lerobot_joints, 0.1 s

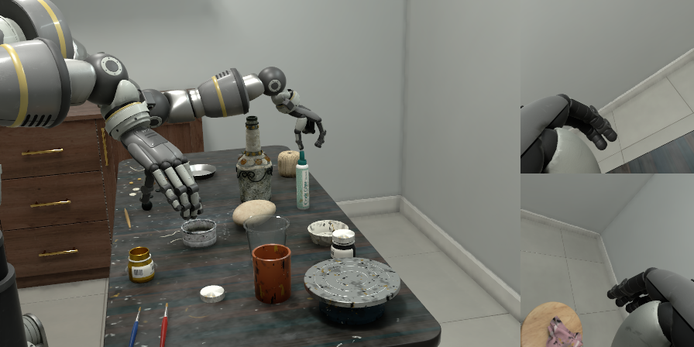R joints 100 23 -96 101 -125 79 -97, 598 7 1060, 0 0 -100, 100 0 0, 81, tips 13 -10 103, 18 89 104, 3 90 105, -11 90 102, -24 88 86. L joints 9 52 39 65 29 -66 15, 385 771 924, 0 0 -100, -53 -85 0, 37, tips 13 -15 104, 20 -64 105, 5 -64 105, -8 -34 56, -18 -33 50. Torso joints 272. Camera 1202 -620 1384, -55 78 -31, 82 56 -4
{"right_j1.pos": 100.1, "right_j2.pos": 23.1, "right_j3.pos": -95.5, "right_j4.pos": 100.9, "right_j5.pos": -125.2, "right_j6.pos": 78.7, "right_j7.pos": -96.9, "right_grip.pos": 100, "right_thumb_x.pos": 12.5, "right_thumb_y.pos": -10.3, "right_thumb_z.pos": 103.3, "right_index_x.pos": 17.8, "right_index_y.pos": 89.0, "right_index_z.pos": 104.3, "right_middle_x.pos": 3.3, "right_middle_y.pos": 89.6, "right_middle_z.pos": 105.3, "right_ring_x.pos": -10.6, "right_ring_y.pos": 89.9, "right_ring_z.pos": 102.2, "right_little_x.pos": -23.7, "right_little_y.pos": 87.8, "right_little_z.pos": 85.8, "left_j1.pos": 9.0, "left_j2.pos": 52.0, "left_j3.pos": 39.0, "left_j4.pos": 64.9, "left_j5.pos": 28.7, "left_j6.pos": -65.9, "left_j7.pos": 14.6, "left_grip.pos": 45, "left_thumb_x.pos": 12.8, "left_thumb_y.pos": -14.6, "left_thumb_z.pos": 104.2, "left_index_x.pos": 19.8, "left_index_y.pos": -63.7, "left_index_z.pos": 105.2, "left_middle_x.pos": 5.3, "left_middle_y.pos": -63.9, "left_middle_z.pos": 104.9, "left_ring_x.pos": -8.0, "left_ring_y.pos": -34.3, "left_ring_z.pos": 55.5, "left_little_x.pos": -17.9, "left_little_y.pos": -32.8, "left_little_z.pos": 50.1, "t1.pos": 271.6}

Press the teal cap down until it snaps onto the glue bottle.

{"right_j1.pos": 100.1, "right_j2.pos": 23.0, "right_j3.pos": -95.6, "right_j4.pos": 100.8, "right_j5.pos": -125.2, "right_j6.pos": 78.7, "right_j7.pos": -96.9, "right_grip.pos": 100, "right_thumb_x.pos": 12.5, "right_thumb_y.pos": -10.3, "right_thumb_z.pos": 103.3, "right_index_x.pos": 17.8, "right_index_y.pos": 89.0, "right_index_z.pos": 104.3, "right_middle_x.pos": 3.3, "right_middle_y.pos": 89.6, "right_middle_z.pos": 105.3, "right_ring_x.pos": -10.6, "right_ring_y.pos": 89.9, "right_ring_z.pos": 102.2, "right_little_x.pos": -23.7, "right_little_y.pos": 87.8, "right_little_z.pos": 85.8, "left_j1.pos": 9.2, "left_j2.pos": 51.7, "left_j3.pos": 38.6, "left_j4.pos": 64.0, "left_j5.pos": 28.5, "left_j6.pos": -64.9, "left_j7.pos": 14.4, "left_grip.pos": 45, "left_thumb_x.pos": 12.5, "left_thumb_y.pos": -15.0, "left_thumb_z.pos": 103.9, "left_index_x.pos": 19.6, "left_index_y.pos": -64.0, "left_index_z.pos": 105.2, "left_middle_x.pos": 5.3, "left_middle_y.pos": -64.0, "left_middle_z.pos": 104.9, "left_ring_x.pos": -8.0, "left_ring_y.pos": -34.3, "left_ring_z.pos": 55.6, "left_little_x.pos": -17.3, "left_little_y.pos": -32.9, "left_little_z.pos": 49.3, "t1.pos": 271.6}
